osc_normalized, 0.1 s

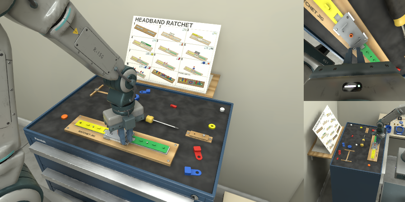R 383 -77 39, 0 0 -100, 83 -55 0, 13. Base. Camera -39 -368 538, 74 35 -57, 43 -90 0

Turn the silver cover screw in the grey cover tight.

[0.008, -0.005, -0.003, 0.006, 0.000, 0.331, 0.76, 0.000, 0.000, 0.000]
